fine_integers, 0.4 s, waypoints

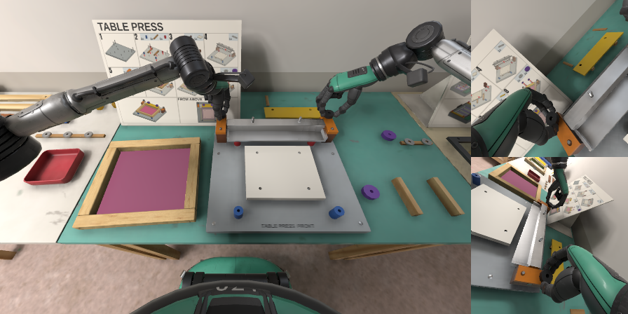R 556 -287 90, -2 -1 -100, 32 95 -1, 21, tips 14 29 124, 24 64 125, 7 65 125, -10 40 59, -21 40 53. L 554 45 89, -1 1 -100, -97 24 1, 20, tips 16 -30 124, 24 -66 125, 6 -65 125, -10 -41 59, -21 -40 54. Base. Head 0 46. Camera 144 0 440, 57 0 -82, 0 -100 0
55584,-28686,9011,-5029,-30854,131,2114,1433,2858,12424,2405,6449,12533,652,6496,12516,-959,3955,5905,-2115,3969,5347,55357,4507,8858,19381,-24713,-255,2020,1575,-3018,12399,2439,-6559,12549,562,-6516,12493,-973,-4059,5907,-2103,-3996,5362,0,0,0,11,8077

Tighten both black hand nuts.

55361,-28600,8962,-16675,-26438,59,649,1829,5022,11764,2207,5293,12183,552,5443,12075,-957,4123,5686,-2105,4051,5217,55425,4495,8813,8348,-30227,-183,520,1767,-5015,11701,2223,-5358,12149,609,-5528,12103,-978,-4112,5729,-2106,-4049,5188,-10,4,-2,11,8070
